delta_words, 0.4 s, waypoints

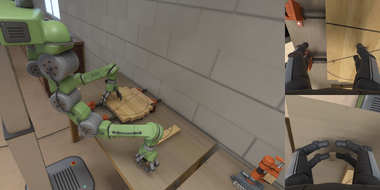R 113 761 525, 0 100 -1, -77 0 63, 11, tips 18 -14 131, 18 14 130, -18 16 131, -18 -16 131. L -149 682 1000, 0 100 0, 77 0 64, 126, tips 18 72 148, 18 -72 147, -18 -71 147, -18 71 148. Base. Camera 807, 7 52 85, 99 -13 0

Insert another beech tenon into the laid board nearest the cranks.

R left 1 away 3 tipaway 0 close 2t500503500i500498500m500492496r500508496 L left 2 away 1 tipaway 0 close 1t500497499i500500500m500500499r500500499 B500500500
